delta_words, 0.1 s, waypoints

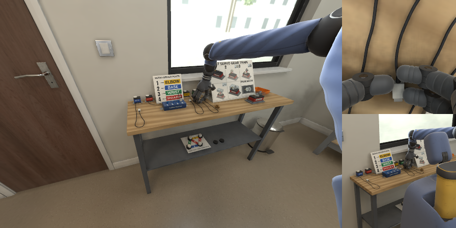R 219 393 794, -11 99 8, -83 -5 -55, 6, tips 0 -18 158, 15 6 160, -15 16 160. Base. Head -2 32. Camera 397, 0 54 84, 100 0 0

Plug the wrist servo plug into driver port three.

R right 0 close 6t500503499i500498499m500496499 B499500500 E496503
